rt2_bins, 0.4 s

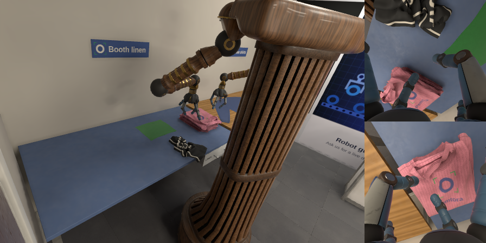R 657 -155 1035, -5 6 -100, 69 72 0, 44, tips 0 -33 177, 145 0 159, 0 31 177, -144 0 159. L 495 202 1047, 0 1 -100, -25 97 1, 51, tips 0 35 179, 146 0 157, 0 -35 179, -146 0 158. Base. Camera -797 789 1703, 82 -34 -47, -31 -94 14

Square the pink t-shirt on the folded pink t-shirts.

0 138 135 99 133 133 92 185 128 128 128 128 128 128 128 128 128 129 128 128 128 128 128 128 128 128 189 128 128 128 128 128 128 128 128 128 128 128 128 128 128 128
